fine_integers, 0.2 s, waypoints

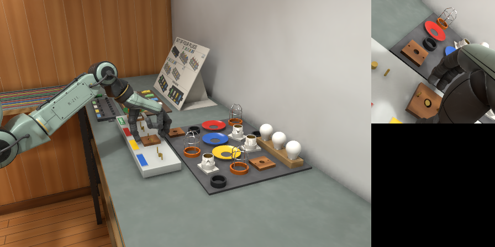R 457 220 58, 4 -3 -100, 97 23 3, 65, tips 20 14 149, 31 98 150, 8 98 150, -13 49 77. Base. Camera 419 -762 512, 15 91 -39, 98 -17 -3
45688,21957,5824,19190,24278,-12,6475,1954,1404,14852,3085,9780,14975,801,9798,14983,-1332,4855,7706,0,0,0

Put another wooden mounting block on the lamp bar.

46522,22714,7623,17732,25920,28,7220,1955,1035,14852,3086,10167,14974,802,10171,14983,-1331,4848,7937,0,0,-2
